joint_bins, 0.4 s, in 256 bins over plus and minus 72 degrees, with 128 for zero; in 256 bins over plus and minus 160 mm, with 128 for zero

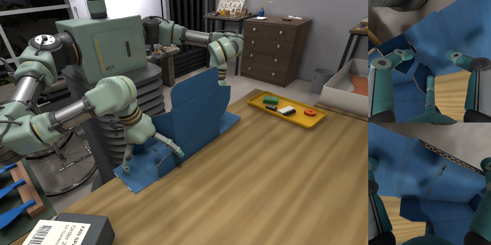R joints 67 41 -64 114 -132 109 130, 455 -125 35, 4 30 -95, 10 95 30, 142, tips 0 -98 137, 85 48 136, -84 48 137. L joints 77 40 -74 111 -128 108 125, 463 137 42, 0 -21 -98, 0 98 -21, 69, tips 0 43 146, 37 -21 147, -37 -18 146. Torso joints 265. Base. Camera 904 -401 485, -61 56 -56, 70 71 -5

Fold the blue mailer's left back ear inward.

128 128 128 128 128 128 128 255 128 128 128 127 129 129 127 129 128 131 121 125 126 125 132 132 128 128 128 128 128 128 128 128 126 128 128 128 128 128
